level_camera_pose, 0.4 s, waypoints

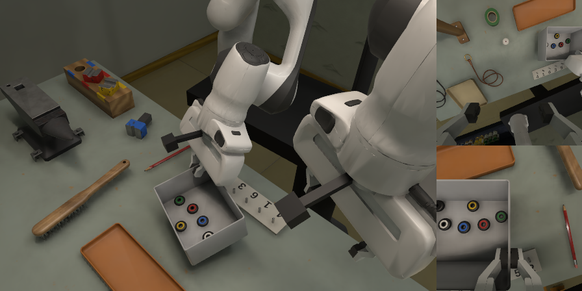R -50 617 569, -40 89 -20, -45 0 89, 3. L 145 395 280, -17 98 6, -43 -13 89, 80. Camera 729, 0 69 72, 100 0 0
R488654392460589480455500589003 L536599320483598506457487589080

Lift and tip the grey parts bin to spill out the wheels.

R495649390478598498491501600000
